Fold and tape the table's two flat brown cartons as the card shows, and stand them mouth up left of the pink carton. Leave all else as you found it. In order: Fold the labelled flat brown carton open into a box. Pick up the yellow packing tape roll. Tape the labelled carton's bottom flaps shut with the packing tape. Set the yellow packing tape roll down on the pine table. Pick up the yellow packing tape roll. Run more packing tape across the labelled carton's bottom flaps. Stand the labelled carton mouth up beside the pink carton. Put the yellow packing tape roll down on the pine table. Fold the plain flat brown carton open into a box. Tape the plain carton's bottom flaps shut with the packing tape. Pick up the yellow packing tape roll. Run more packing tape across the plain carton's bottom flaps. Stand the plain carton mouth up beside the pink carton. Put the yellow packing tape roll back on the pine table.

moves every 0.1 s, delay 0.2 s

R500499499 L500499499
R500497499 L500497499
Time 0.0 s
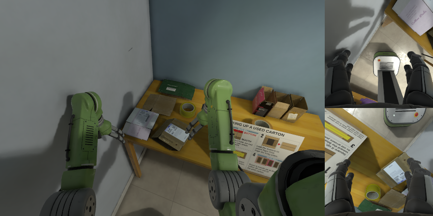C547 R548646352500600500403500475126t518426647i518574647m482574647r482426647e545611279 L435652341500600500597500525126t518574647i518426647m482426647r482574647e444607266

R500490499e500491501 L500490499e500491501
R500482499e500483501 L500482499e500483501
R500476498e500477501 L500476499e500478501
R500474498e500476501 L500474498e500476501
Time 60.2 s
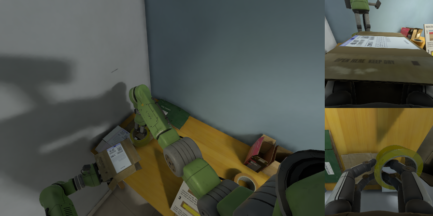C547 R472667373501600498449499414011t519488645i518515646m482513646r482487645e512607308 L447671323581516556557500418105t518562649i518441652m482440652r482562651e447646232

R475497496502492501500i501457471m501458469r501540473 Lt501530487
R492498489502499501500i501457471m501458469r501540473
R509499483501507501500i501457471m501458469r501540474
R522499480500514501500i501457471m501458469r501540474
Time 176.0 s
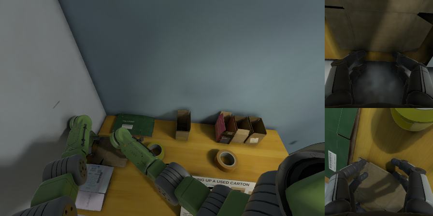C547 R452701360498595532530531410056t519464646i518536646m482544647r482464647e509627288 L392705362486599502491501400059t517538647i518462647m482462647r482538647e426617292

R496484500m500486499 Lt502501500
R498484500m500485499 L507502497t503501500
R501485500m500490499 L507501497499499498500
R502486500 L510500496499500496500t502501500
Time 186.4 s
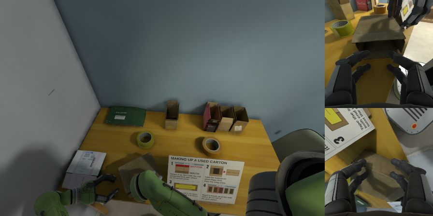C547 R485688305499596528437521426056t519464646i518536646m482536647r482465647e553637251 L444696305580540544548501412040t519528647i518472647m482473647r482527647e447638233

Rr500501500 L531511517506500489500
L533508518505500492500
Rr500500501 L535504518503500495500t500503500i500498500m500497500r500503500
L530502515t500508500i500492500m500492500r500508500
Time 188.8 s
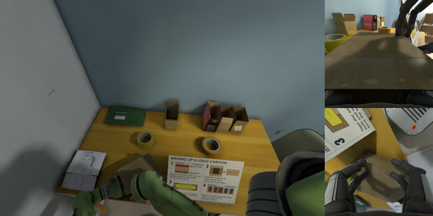C547 R485688305499596527437521425056t519464646i518536646m482536646r482463646e553637251 L468700318586518548549499413107t518561650i518438653m482438653r482561653e445641237

Lt501528489i500466479m500458474r500540476
Rm500498501 Lt501528489i500468480m500460475
Lt501528488m500461476r500541478
Lt501529488i500464482m500463477r500542477
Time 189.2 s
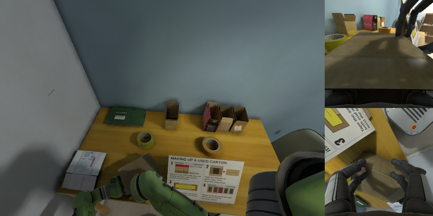C547 R485688305499596527437521425056t519464646i518536646m482536646r482464647e553637251 L468700318586518548549499413105t518561650i518439650m482437652r482560651e445642237

Li500460481m500464478r500543477
Lt501529488i500457480m500465479r500544476
Rm500499500r500502501 Lt501530487i500455478r500545475
Li500455477m500462480r500546474
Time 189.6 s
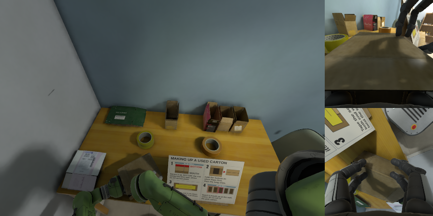C547 R485688304499596527437521425056t519464646i518536646m482536647r482463647e553637251 L468700318586518548549499413104t518561650i518442649m482440651r482561650e445641236

Rr500503500 Lt501531486i500454475m500459479r500547473
Lt501532486i500454474m500457479r500547472
R501502500 Li500453473m500455478r500548471
Li500453472m500454476r500549470
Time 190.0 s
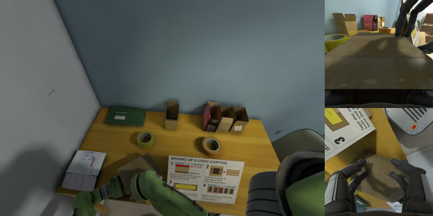C547 R485688305499596527437521425056t519464646i518536646m482535647r482463647e553637251 L468700318586518548549499413106t519560650i518438650m482442650r482562651e446642236

Rr500504500 Lt501534485i500452471m500455475
Li500452470m500455474r500548470
Rm500500499 Lt500535484i500452469m500454473
Lm500454472r500548471
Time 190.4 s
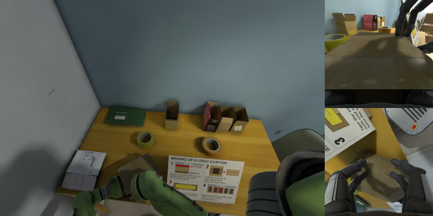C547 R485688305499596527437521425056t519464646i518536646m482536647r482463647e553637251 L468700318586518548549499413107t519560650i518437651m482438650r482561652e446641236

Rr500504500 Lm500453471
Rm500499500 Lt500536483m500453471r500548471
Rr500504500 Li500453469m500452470
Li500454470m500451470r500549471
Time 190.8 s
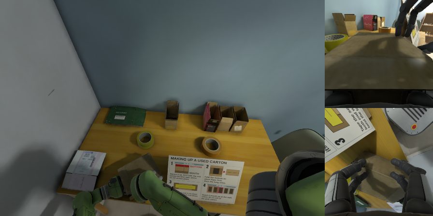C547 R485688305499596528437521425056t519464646i518536646m482536646r482464647e553637251 L468700318586518549550499413106t519560650i518438652m482438650r482560651e445642236

Lt500537483i500454471r500549471
Li500455471r500550470
Rr500504500 Lt500537482i500456472
Li500457473r500550469
Li500457474
Rm500498500 L503501497500501500500i500458474
Lt500538482i500459475
Li500460476
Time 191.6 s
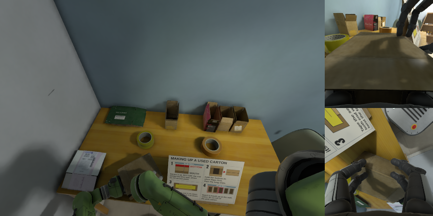C547 R485688304499596527437521425056t519464646i518536646m482537646r482464646e553637251 L467700318585518549550499413104t519560649i518440653m482440652r482563651e446642236

Rm500497500 Lt500538481i500462477
Lt500538481i500463478
Rr500503501 Li500464479
Rm500496500 L504501496t500539481r500546470
Lt500539481i500458480
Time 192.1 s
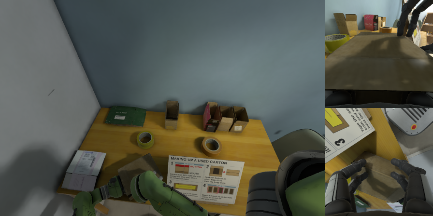C547 R485688304499596527437521425056t519464646i518536646m482538647r482465646e553637251 L467700319585518549550499414101t518561649i518443652m482441652r482564651e446642236

Rm500495500 Lt500540481i500455479
Rr500502501 Li500453478r500545471
Lt500539480i500451476r500544471
Rm500494499r500501501 Li500449475r500544472
Lt500537480i500449473r500543472
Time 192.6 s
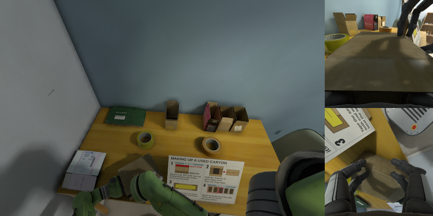C547 R485688304499596528437521425056t519464646i518536646m482537647r482465646e553637251 L467700319585518549550499413103t518564649i518444650m482440652r482563652e446641236

Li500448471r500542473
Li500449470r500541474
R501498500 Lt501539480i500448469r500540475
R504486495m500494499 Lr500539476
R509471494 Lr500537477
R518459504r500499500 Lr500536478
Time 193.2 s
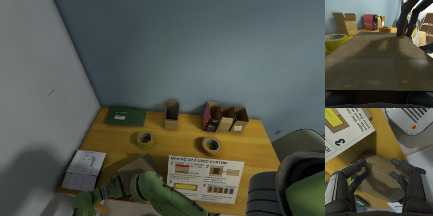C547 R486688304499596527437521425056t519464646i518536646m482536647r482465647e553637251 L468700318586518549550499413104t518560650i518440651m482439652r482562653e446641236

R520457516499500500500t500504500i500496500m500497500r500504499 Lt500539480r500534479
R506466522498498499500t500505500i500495500 Lt500539480
R489478529497496499500m500499500 Lr500537480
R477487541497494498500t500504499i500493499m500494499r500507499 Lt500538480r500540480
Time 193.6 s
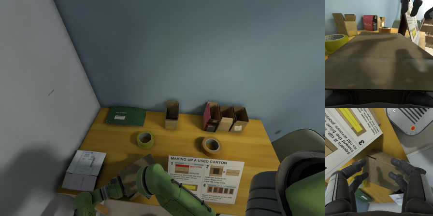C547 R492671307498596526437519425052t519466646i518534646m482530646r482467647e552631250 L468700318586518549550499413104t519563649i518443653m482439652r482560650e445642236

R476492549497493498500t499500500i500499500m500501501r500500501 Lr500542479
R488494550496493499500t500504499i500494499m500494499r500506499 Lt500537480i500447468r500544478
R503496547496492499500t500500501i500501501m500503501r500498501e479488529 L499495500r500545476e500501500
R518497548496490499500r500499500e492493514 L495480500r500546474e505495492
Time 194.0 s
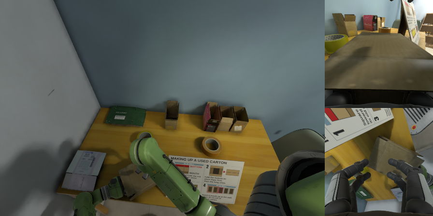C547 R484666322499598522444517419043t519470646i518529646m482527646r482472646e539630260 L468700318586517549550499413106t519565649i518443653m482440652r482560649e446642236

R528497549496490499500 L485464502500499501500r500547473
R536498548495490499500 L469455505500498501500i500448468r500548471
R540499546495490499500 L456453508500497500500t500536480i500449469r500548470
R541500546495490498500 L452455509500497499500i500450470
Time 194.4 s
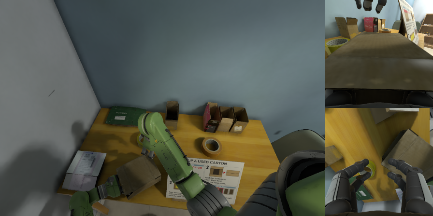C547 R491666346498599512457510410044t519470647i518529647m482530647r482471647e532624277 L463691318585518549550499414107t519565649i518442653m482441652r482563650e447640233

R541500545495490498500 L459464507500498499500t500536481i500451471r500547469
R541500544496489498500 L477479504i500450471r500545470
R536499538497491499500 L494493501501500500500t500535481i500451471r500544471
R522499521498495499500 Li500452472r500543472
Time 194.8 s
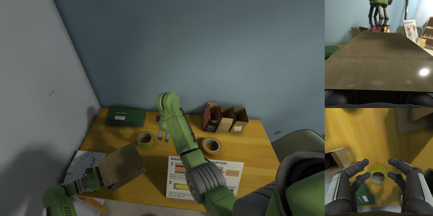C547 R509666366498600503472502404044t519470647i518529647m482530647r482470647e533617294 L445674322583519553554499416107t518566649i518444654m482442653r482565651e443637236

Li500454473
Li500455474r500542473
Li500456474r500543474
Li500456475
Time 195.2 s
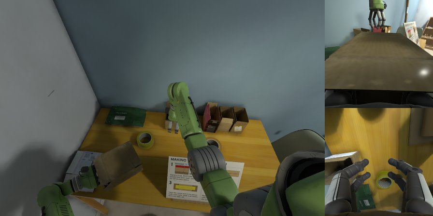C547 R516666373499600499479499402044t519470647i518529647m482530647r482470647e534615299 L444674321583518553554499416107t518566648i518444654m482442653r482564650e443637236

R500500500 Li500458476r500544473
L500500501t500533482i500459477r500545473
Li500460478r500545472
Lr500546470
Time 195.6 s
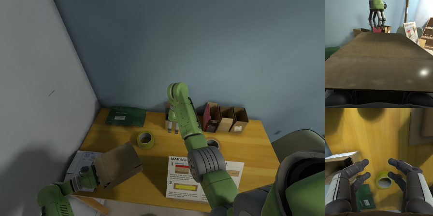C547 R516666374500600500479500402044t519470647i518529647m482530647r482470647e534615299 L444674322583518553554499416106t518567648i518445653m482442653r482565649e443637236

Li500454479
Li500452478
Lt500532482i500450477r500546469
Lt500532483i500448476r500545470
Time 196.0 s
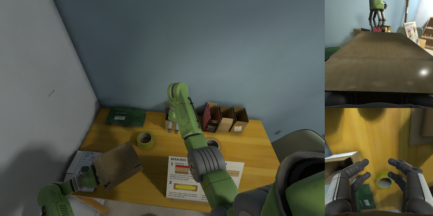C547 R516666374500600500479500402044t519470647i518529647m482530647r482470647e534615299 L444674322583518553554499416102t518567648i518448651m482442653r482565651e443637236

Li500447474r500544471 B500499501
Li500446473r500543472 B500499503
Li500446471r500543473 B500498505
Li500446470r500542473 B500497507
Li500447469r500542474 B500496509
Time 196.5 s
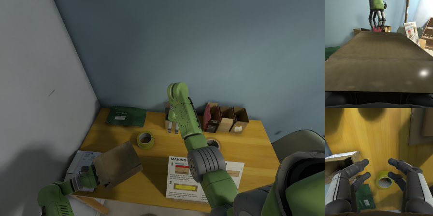C547 R516666374500600500479500402044t519470647i518529647m482530647r482470647e534615299 L444674322583518553554499416106t518565649i518443652m482441652r482564652e443637236

Lt500534483i500447468r500542475 B501496511
Lt500533483r500543475 B501495512
B500494513
Lr500544474 B500494514
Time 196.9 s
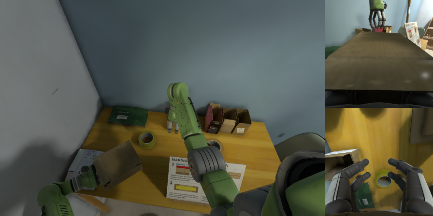C547 R516666374500600500479500402044t519470647i518529647m482530647r482470647e534615299 L444674322583518553554499416106t518564649i518442652m482440652r482562650e443637237

Lr500544474 B501494515
Lr500545473 B501493516
Li500447468r500546473 B500493517
Lt500534484r500547472 B500493518
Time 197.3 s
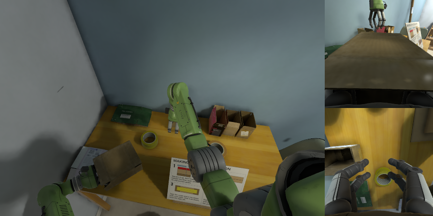C547 R516666374500600500479500402044t519470647i518529647m482530647r482470647e534615299 L444674322583518553554499416104t518563648i518442653m482440652r482563650e443637237

Lr500548471 B501493518
Li500448468r500548470 B501493517
Li500448469 B500493516
Lt500532484 B500493516
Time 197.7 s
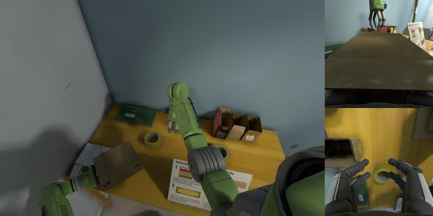C547 R516666374500600500479500402044t519470647i518529647m482530647r482470647e534615300 L444674322583518553554499416107t518564649i518442653m482440652r482563651e443637236

B501494515
Li500449469r500548469 B501494514
Lr500547469 B500495513
Lt501533485i500448469r500547470 B500495512
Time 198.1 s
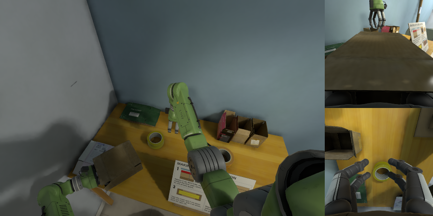C547 R516666374500600500479500402044t519470647i518529647m482530647r482470647e534615299 L444674322583518553554499416106t518563649i518441652m482440652r482563652e443637237

B500496511
Li500448468 B500496509
Lr500548470 B500497507
B501498505
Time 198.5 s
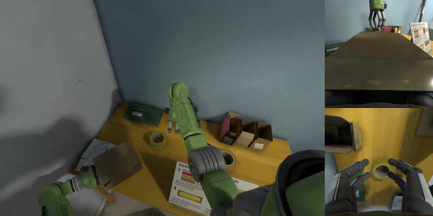C547 R516666374500600500479500402044t519470647i518529647m482530647r482470647e534615299 L444674322583518553554499416107t518563649i518441652m482439652r482562651e443637236

Lt500531485r500549469
Li500449468
Li500450469 B500499501
Lt500531486i500451470 B500499503
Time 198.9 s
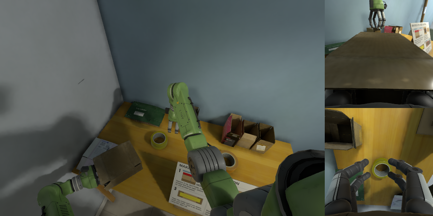C547 R516666374500600500479500402044t519470647i518529647m482530647r482470647e534615299 L444674322583518553554499416107t519563649i518441653m482440652r482563651e443637236

L501499499i500452470r500548469 B500498505
Lt500530486i500452471 B500497507
Li500453472 B500496509
Lt500530487i500454473r500547470 B500496510
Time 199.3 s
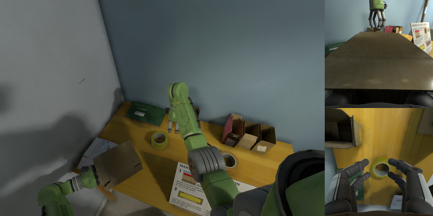C547 R516666374500600500479500402044t519470647i518529647m482530647r482470647e534615299 L444674322583518553554499416107t518563649i518440653m482440652r482563651e443637236

Li500455473 B500495511
Lt500529487i500456474 B500495513
Li500458475m500450469r500546471 B501494514
Li500459475 B501494515
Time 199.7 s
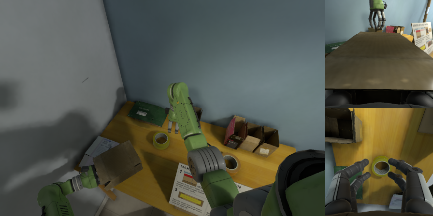C547 R516666374500600500479500402044t519470647i518529647m482530647r482470647e534615299 L444674322583518553554499416107t518563649i518440653m482440652r482563652e443637236

Li500460476r500545471 B500493516
Li500462477m500449469r500544472 B500493517
Lt500528488i500463478r500543473 B501493517
Lr500543473 B501493517
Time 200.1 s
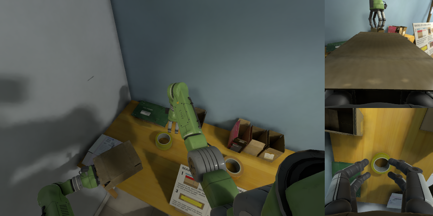C547 R516666374500600500479500402044t519470647i518529647m482530647r482470647e534615299 L444674322583518553554499416107t518564649i518441653m482440652r482563652e443637236

Lt500528488i500459480r500542474 B500493517
Li500456479m500450469r500541475 B500493517
Li500454478r500540476 B501493516
Lt501528489i500452476r500539477 B501493516
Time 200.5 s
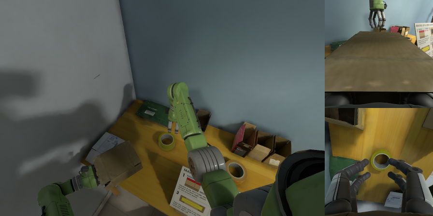C547 R516666374500600500479500402044t519470647i518529647m482530647r482470647e534615299 L444674322583518553554499416103t518563649i518444650m482438651r482561653e443637236

Li500452474r500537477 B500494515
Lt501529488i500452473r500537478 B500495514
Lt501531487i500453472r500537478 B501495513
Li500453471 B501495512
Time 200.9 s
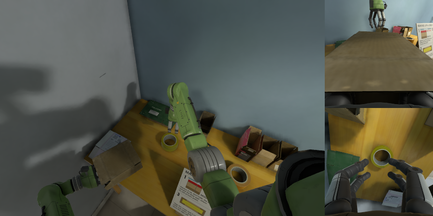C547 R516666374500600500479500402044t519470647i518529647m482530647r482470647e534615299 L444674322583518553554499416105t518559650i518438650m482435650r482558653e443637236

Lt501533486i500452470r500543480 B500496510
Lr500547479 B500497508
Lt501534486i500453470m500456471r500550478 B500497507
Lm500456471r500552476 B500498505
